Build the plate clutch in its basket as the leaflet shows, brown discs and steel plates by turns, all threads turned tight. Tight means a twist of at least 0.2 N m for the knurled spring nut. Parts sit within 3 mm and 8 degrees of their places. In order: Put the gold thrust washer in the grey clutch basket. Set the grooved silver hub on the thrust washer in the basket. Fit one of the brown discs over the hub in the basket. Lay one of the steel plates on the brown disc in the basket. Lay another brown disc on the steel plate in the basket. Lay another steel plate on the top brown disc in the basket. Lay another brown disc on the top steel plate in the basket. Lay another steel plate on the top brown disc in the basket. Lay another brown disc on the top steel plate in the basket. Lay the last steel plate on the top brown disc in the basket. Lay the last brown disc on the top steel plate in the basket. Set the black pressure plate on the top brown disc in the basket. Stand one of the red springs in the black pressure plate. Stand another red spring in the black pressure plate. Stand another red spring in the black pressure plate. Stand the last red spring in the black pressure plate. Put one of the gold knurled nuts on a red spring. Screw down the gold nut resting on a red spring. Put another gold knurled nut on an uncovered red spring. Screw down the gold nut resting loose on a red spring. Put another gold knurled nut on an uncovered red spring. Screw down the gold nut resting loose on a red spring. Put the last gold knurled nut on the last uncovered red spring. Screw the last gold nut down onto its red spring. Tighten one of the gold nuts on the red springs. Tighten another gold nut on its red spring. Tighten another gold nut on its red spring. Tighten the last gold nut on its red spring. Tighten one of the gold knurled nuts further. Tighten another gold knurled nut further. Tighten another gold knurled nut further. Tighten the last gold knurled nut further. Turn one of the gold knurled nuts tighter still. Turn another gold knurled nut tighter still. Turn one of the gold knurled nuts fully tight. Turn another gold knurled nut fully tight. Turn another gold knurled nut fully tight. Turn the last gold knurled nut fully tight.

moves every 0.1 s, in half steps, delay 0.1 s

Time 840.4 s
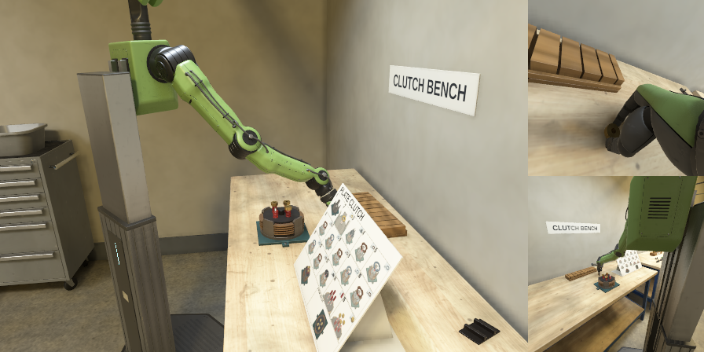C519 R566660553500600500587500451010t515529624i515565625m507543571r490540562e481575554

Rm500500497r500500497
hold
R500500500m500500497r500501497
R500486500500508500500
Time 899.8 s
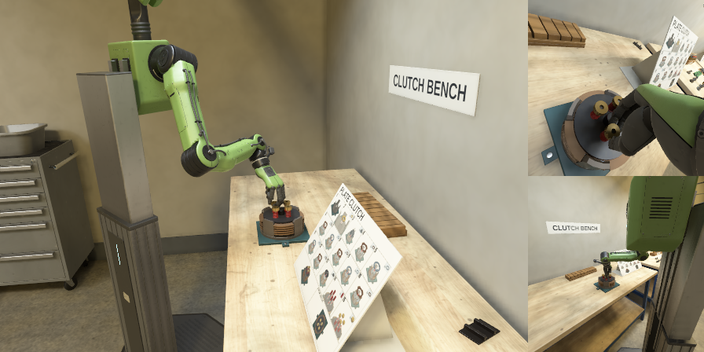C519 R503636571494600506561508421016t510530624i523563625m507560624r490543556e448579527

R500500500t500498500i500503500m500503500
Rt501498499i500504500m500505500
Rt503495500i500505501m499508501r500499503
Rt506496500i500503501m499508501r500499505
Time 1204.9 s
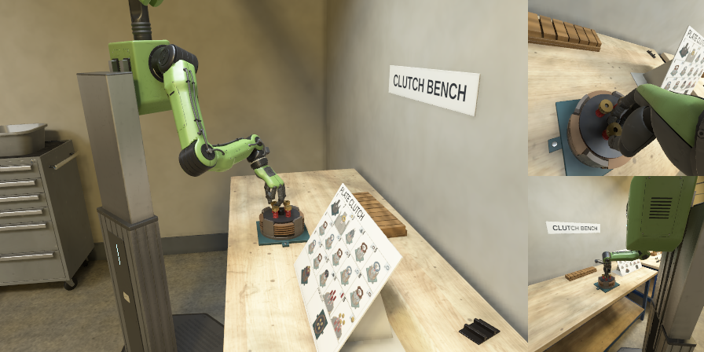C519 R502636572492599507573510433015t512533623i525563625m504563625r490543556e447577523

hold
R498500500500500500500
hold
hold
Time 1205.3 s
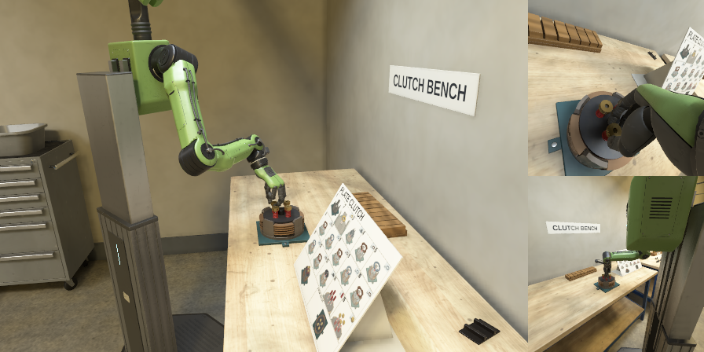C519 R502636572493600507574510434015t513532623i525563625m504562625r490543556e447577523

Rt513531486i495478491m501483492
R500500500500500500500
hold
hold
hold
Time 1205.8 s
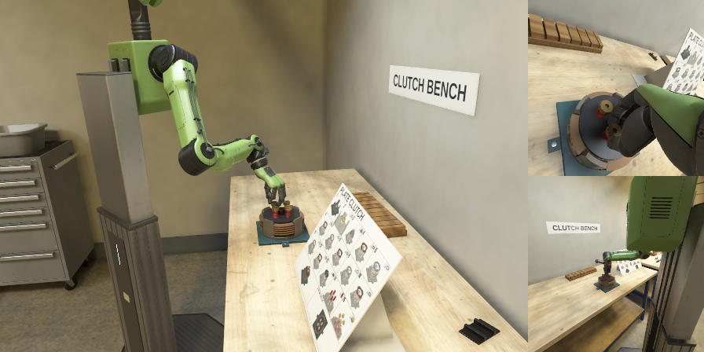C519 R502636572493600507575510434015t513532624i526562625m504562625r490543556e447576522

hold
Rt508518494i496488496m501491496
Rt501502500i500499500m500499500
Rt500499500i500501500m500501500
Rt501498500i500503500m500502500
Rt501497500i500503500m500503500
Ri500503500
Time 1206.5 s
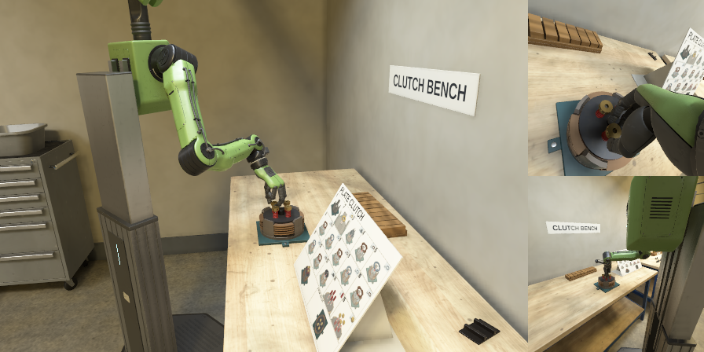C519 R502636572493600507574510434021t513529624i526566625m505564625r490543556e447577523

Rm500502500
Ri500499500
Rt500498500r500499501
Rt501499500i499500500m501500500r500499505
Ri498501500r500499505
Rt501500500r500499505
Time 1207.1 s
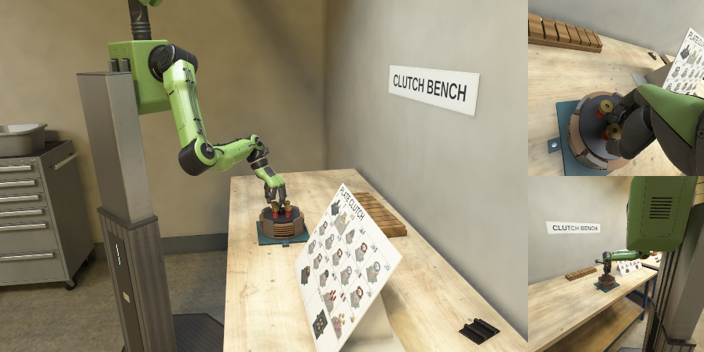C519 R502636572493600507574510434026t513526624i526566625m505567625r490542557e447577523

Rt501500500m501501500r500499505
R500498500500502500500r500499504
R499494496498506500500
R501486496498506499500
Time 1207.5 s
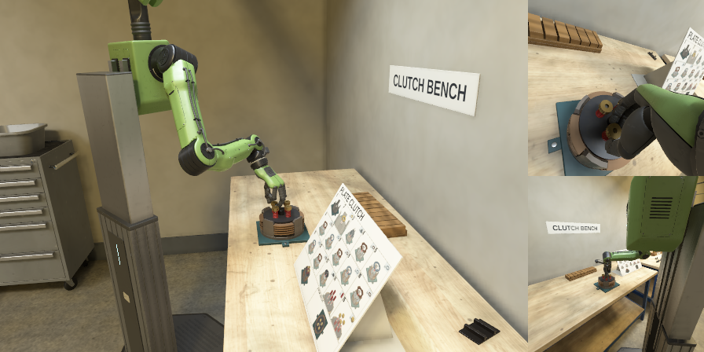C519 R502636572493600507574510433026t514526624i524567625m506567625r490541564e447577523

R504474499497500497500r500500501
R511470501497492495500
R521482501497484497500
R527496501497478497500
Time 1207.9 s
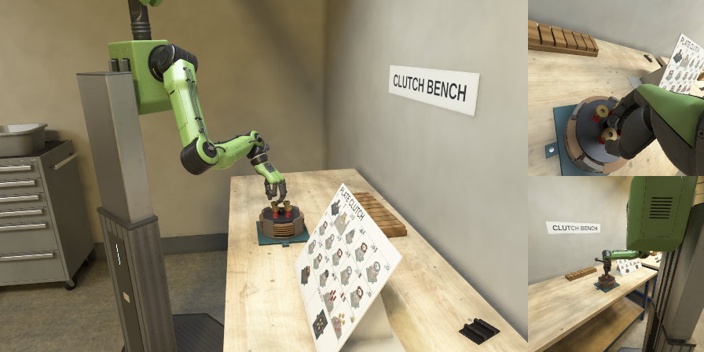C519 R504631571495600505574507433026t515526624i524567625m506568625r490541565e449575522

R530500503497474497500
R530500503497474497500
R528498503497476495500
R526498504499478496500
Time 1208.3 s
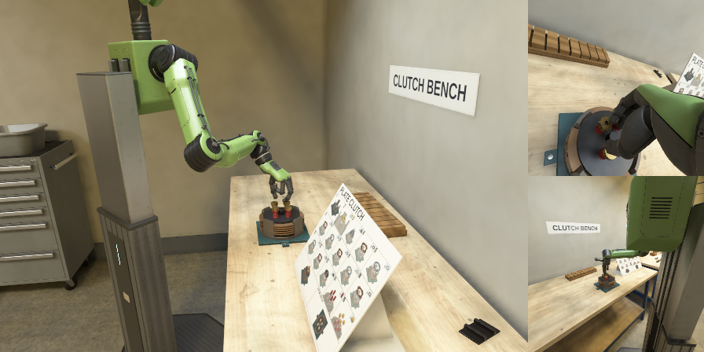C519 R510631572497600502585503447026t515526624i524567625m506568625r490541565e452573520

R519498503499482496500
R513498503500488498500
hold
R502500500500498500500
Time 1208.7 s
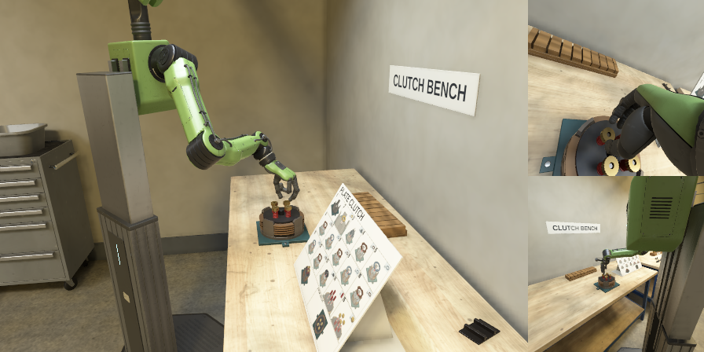C519 R514631572499600500591501458026t515526624i524567625m506568625r490541565e455571518

hold
hold
R498504500500496500500
R498508500500492500500
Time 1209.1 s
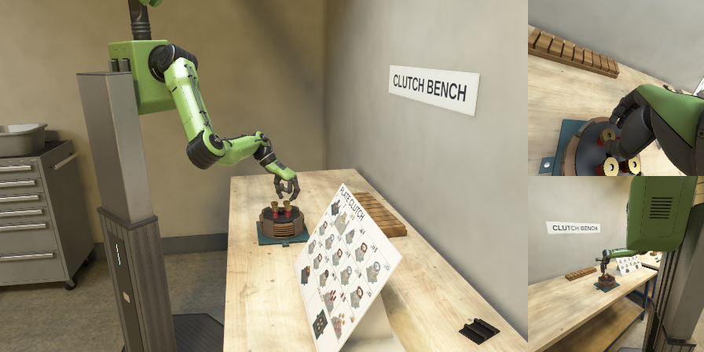C519 R514631572499600500591501459026t515526624i524567625m506568625r490541565e455570518

R498512500500490500500
R498514500500490502500
R500518502
R500520502502498501500
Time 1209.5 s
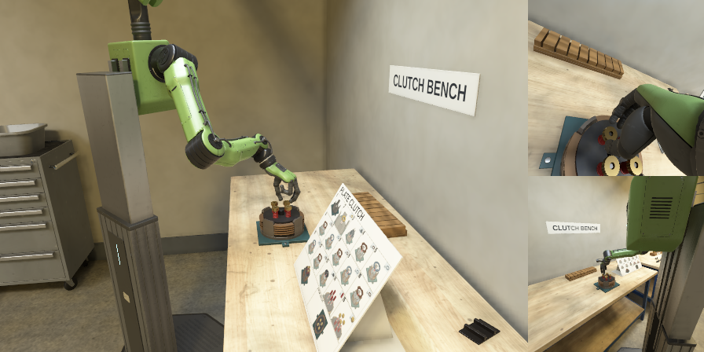C519 R514633572499600500594501465026t515526624i524567625m506568625r490541565e454570517

R500514500
R498506500
R500500500500500500500
Rt500503500i500496500m500496500
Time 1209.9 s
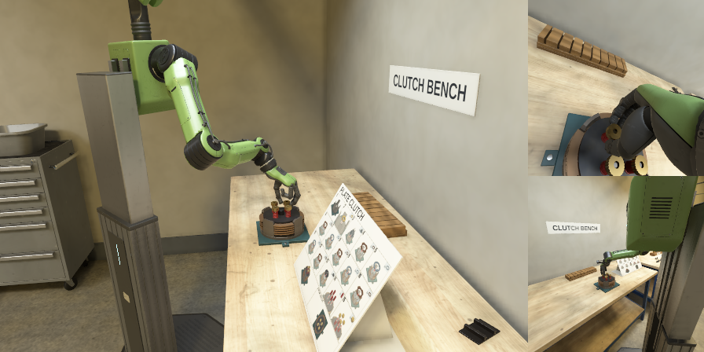C519 R514636572498600501594503466026t515526624i524567625m506568625r490541565e453571518

R500500500t500504500m500495500
Ri500495500m500495500
Rt500501500i499500500m500500499
Rt501509498i499496499m500495498r500500499
Rt502519494i498491497m499490496r500500497
Rt503527490i498486495m499486494
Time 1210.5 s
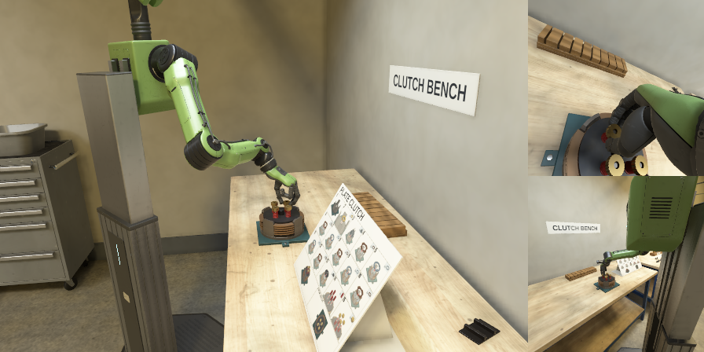C519 R514636572498600501594503466020t515529624i524564625m506565625r490541565e453571518

Rt503525490r500500497
Rt503526490i498486495m500486494r500500497
hold
Rr500501497
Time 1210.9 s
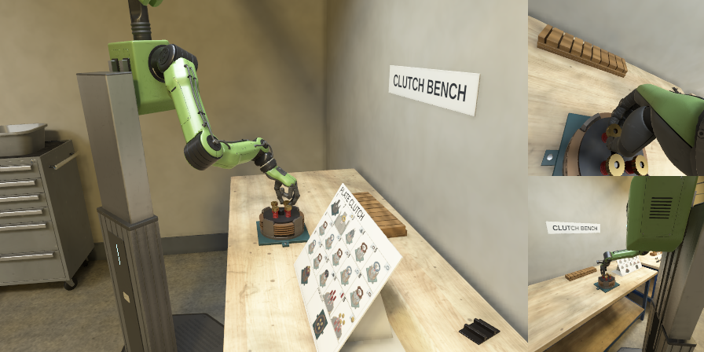C519 R514636572498600501594503466017t514531624i524563625m506563625r490541561e453571518

Rt504529488i497485495m499485494
R492500502500500502500t504532486i497483494m499483493r500501497
R486500503t504533485
Ri497482493m500482492r500501498
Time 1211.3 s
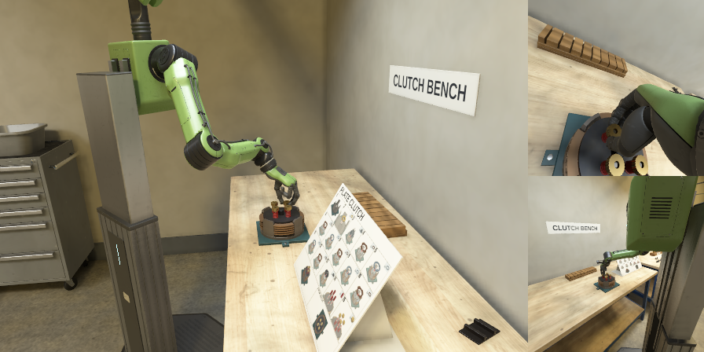C519 R514636573497600501594503466017t515532624i524563625m505563625r490542558e453571518

R490500502t504530486i497481493m500481491
Rr500501499
hold
hold
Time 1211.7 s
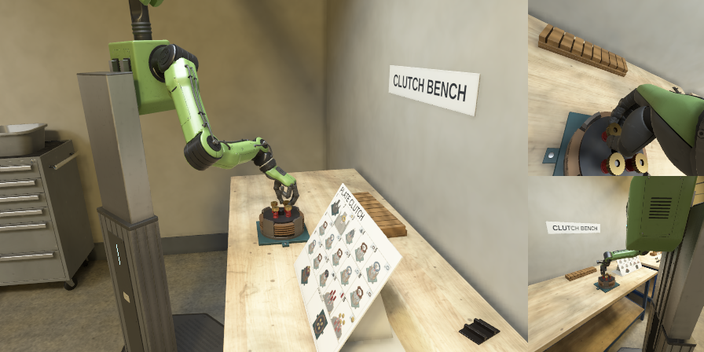C519 R513636573497600501594503466016t515533623i525564625m506564626r490543556e452571518

R492500502500506502500
R494502501500514502500
R492502502500516502500
R490500502500512502500
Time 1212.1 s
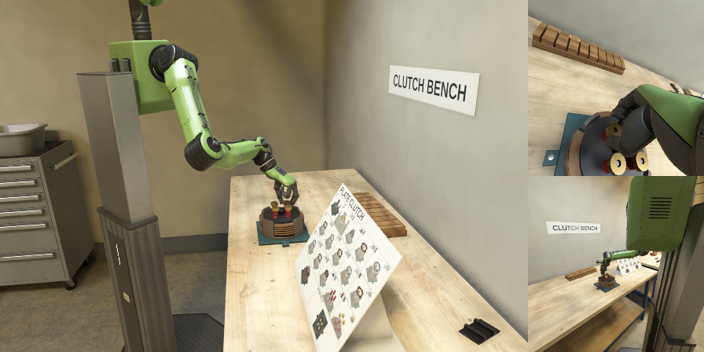C519 R513636573497600502592504461016t515533623i525563625m506564626r490543556e452572519

R490502502500508502500
hold
hold
R492502502500506502500
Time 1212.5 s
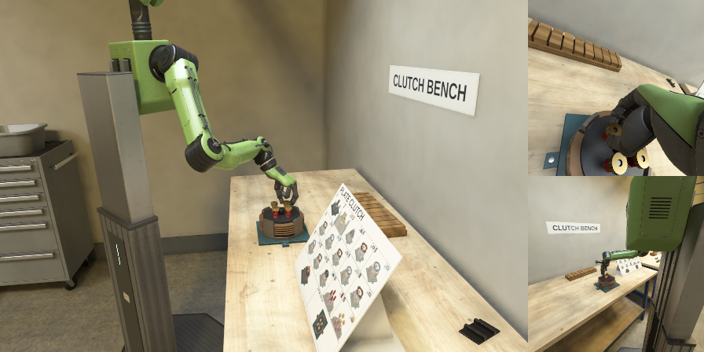C519 R513636573496600502590504457016t515533623i525564625m506564626r490543556e452573520

R494502501500514502500
R492502502500516502500
R490502502500514502500
hold
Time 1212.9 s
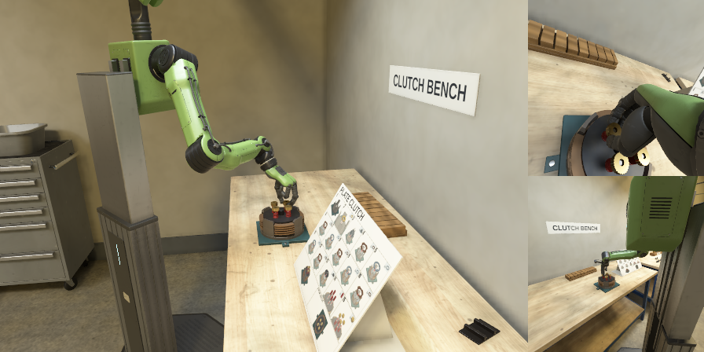C519 R513636573496600503586505450016t515533623i525563625m506564626r490543556e452574522

R488502503
hold
Rt504530487i495480492
R490502502500502502500
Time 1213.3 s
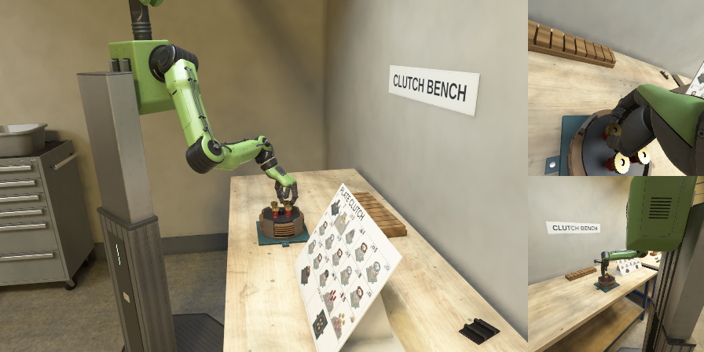C519 R513636573496600503585505448016t515533623i525564625m506564626r490543556e452575523

R490502500500508502500
R492502500500514502500
R490502500500514502500
R488502501500512502500
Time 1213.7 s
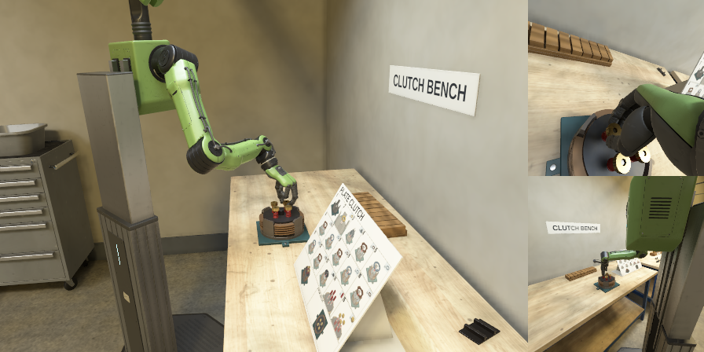C519 R513636573496600503582505443017t515532624i524564625m506564625r490543556e453576524

R488502501500508502500
hold
hold
R490502500500508502500
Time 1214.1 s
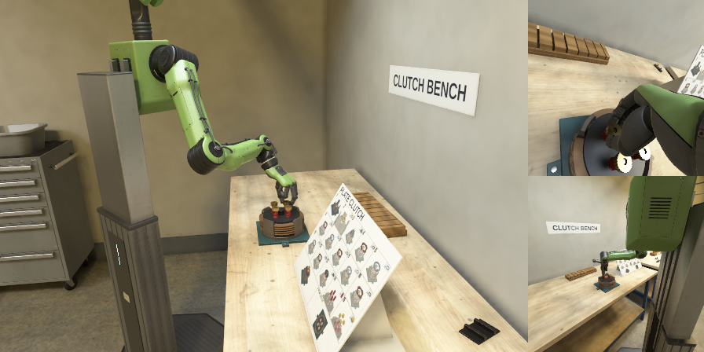C519 R513636573496600504579506440017t516532624i524564625m506564625r490543556e453577525

R492502500500514502500
R488502501500516502500
R486502501500514502500
R486502501500510502500
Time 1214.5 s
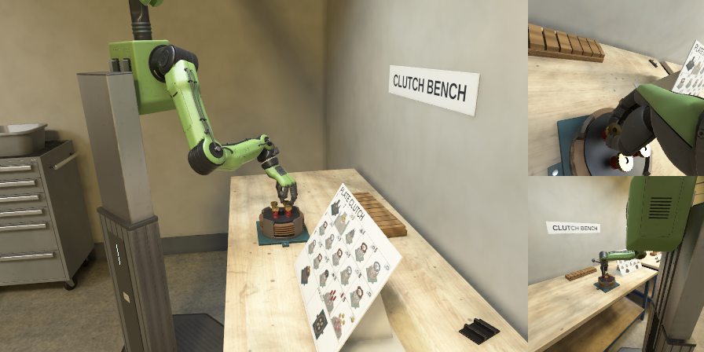C519 R513636573496600505574506433017t516533624i524564625m506564625r490543556e453578527

hold
hold
Rt502530486
R496498501500500500500
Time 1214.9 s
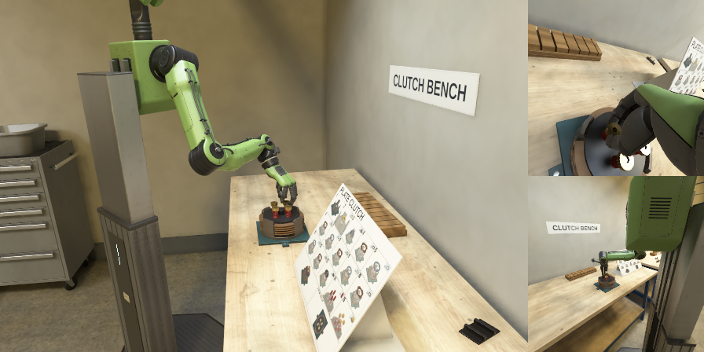C519 R513636573496600505572506431017t516533624i524564626m506564625r490543556e453578527

hold
hold
hold
R498498500500500500500
hold
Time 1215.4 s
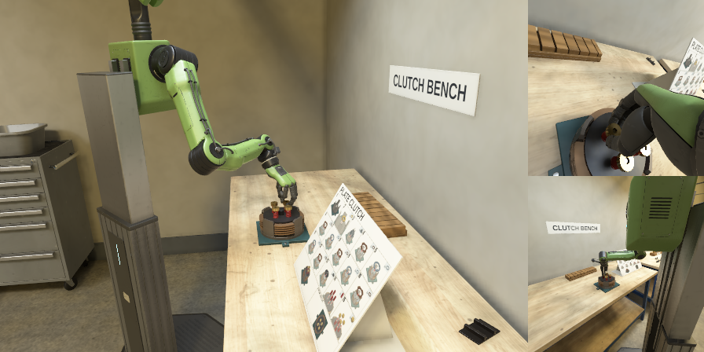C519 R514636573497600505572506431017t516532624i524563625m506563625r490543556e453578527

hold
Rt502532486i497482493m499484492
R498500500
hold
hold
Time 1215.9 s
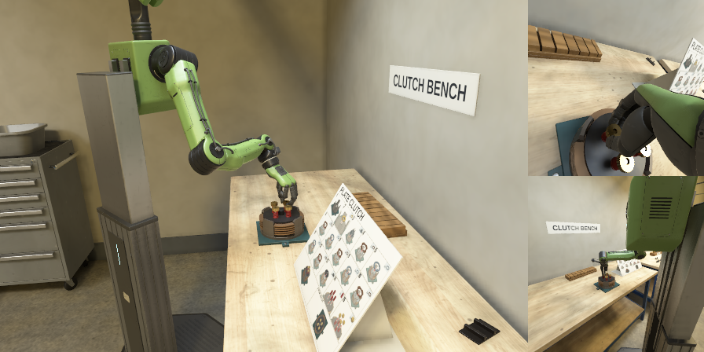C519 R514636572497600505573506431017t515531624i524563625m505562625r490543556e453578527

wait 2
Rt501519494i499490497m500491497
Rt500502500i500499500m500499500
Rt500499500i500501500m500501500
Rt500498500i499503500m500502500
R498500500t500497499i499503499m500503499
hold
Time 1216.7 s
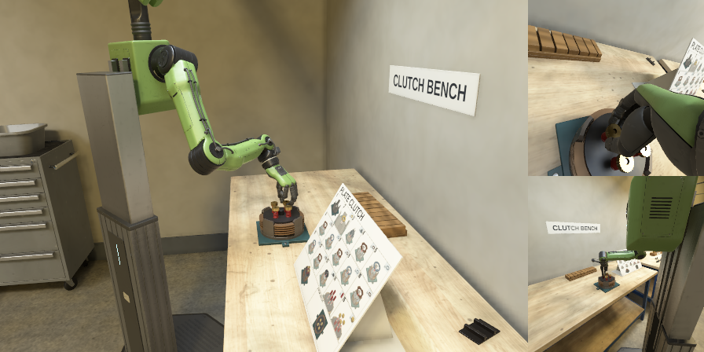C519 R514636572497600505572506431021t515529624i524565625m505565625r490543556e453578527

Ri500502500m500502500
hold
Ri500500501
Ri500499500
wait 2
R502500500498494500500
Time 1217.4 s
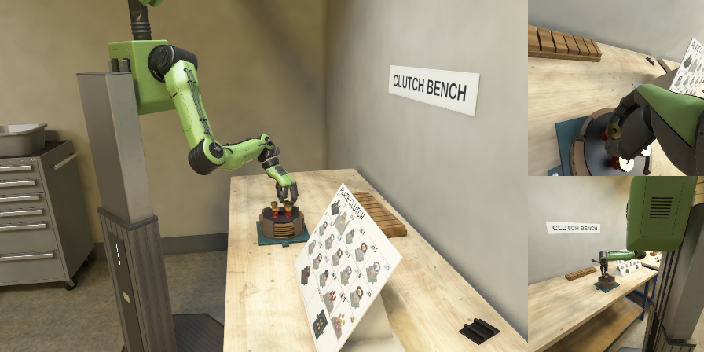C519 R514636572497600505572506431026t515526623i523567625m505567625r490543556e453578527

R501502498498486500500
R501502498498478499500r500499502
R500500500500470498500t500499501r500499505
R500498502500466498500t500500501m501500500r500499505
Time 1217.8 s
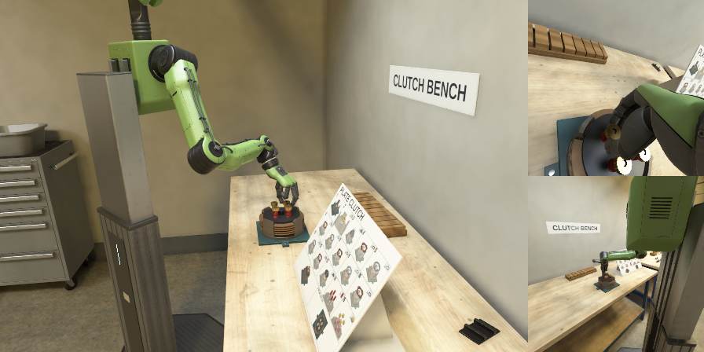C519 R514636572496600503580505440026t515526623i523567625m505567625r490542557e453577525

R499500502500464498500r500499505
R499500502500464498500r500499505
R499500502499468496500r500499504
R498500500500476498500r500499503
